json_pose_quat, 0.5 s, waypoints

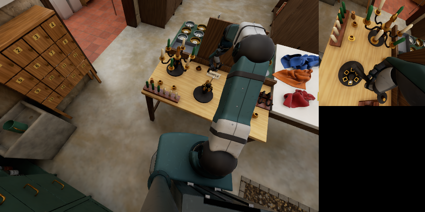R 640 -85 244, -44 -39 -81, 63 51 -59, 6, tips 16 37 124, 23 58 125, 6 57 126. Base. Camera 1 183 886, 43 8 -90, 17 -98 0
{"arm": {"position": [0.640, -0.085, 0.244], "rotation": [0.121, -0.404, -0.861, 0.284], "gripper": 0.006, "thumb": [0.016, 0.037, 0.124], "index": [0.023, 0.058, 0.125], "middle": [0.006, 0.057, 0.126]}, "base": [0.000, 0.000, 0.000]}

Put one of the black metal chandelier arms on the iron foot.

{"arm": {"position": [0.672, -0.055, 0.185], "rotation": [0.010, -0.089, -0.945, 0.314], "gripper": 0.000, "thumb": [0.016, 0.056, 0.117], "index": [0.022, 0.049, 0.121], "middle": [0.006, 0.048, 0.121]}, "base": [0.000, 0.000, 0.001]}
